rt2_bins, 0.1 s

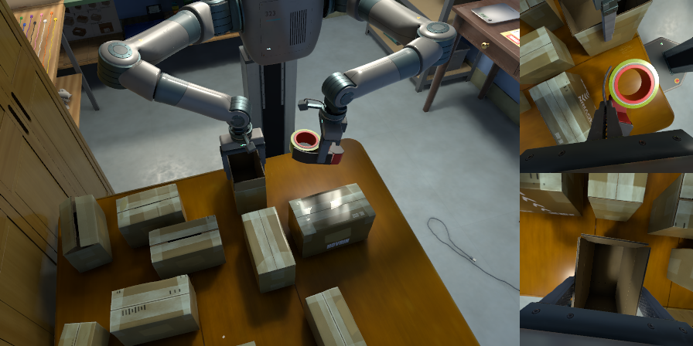R 499 -265 133, 0 0 -100, -5 -100 0, 104. L 583 -36 213, -2 -10 -100, -96 28 -1, 3. Base. Camera 1297 -395 1085, -63 14 -77, 27 96 -4

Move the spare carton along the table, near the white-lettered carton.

0 128 143 131 128 128 126 52 129 139 129 113 130 123 255 128 128 128
